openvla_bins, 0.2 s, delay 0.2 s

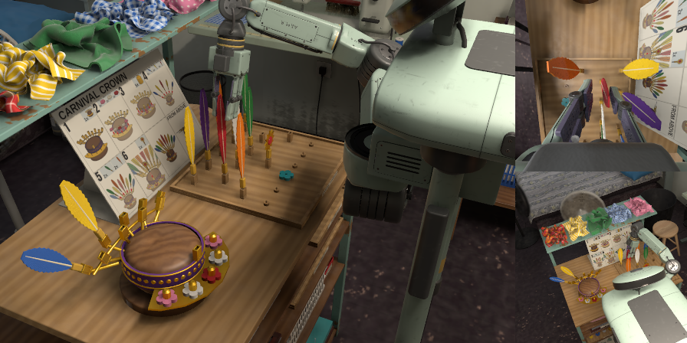R -80 -147 1404, -12 93 34, -90 -24 35, 29. Base. Camera 874, 1 -83 -56

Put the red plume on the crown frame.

128 128 128 128 128 128 0 128 128 128
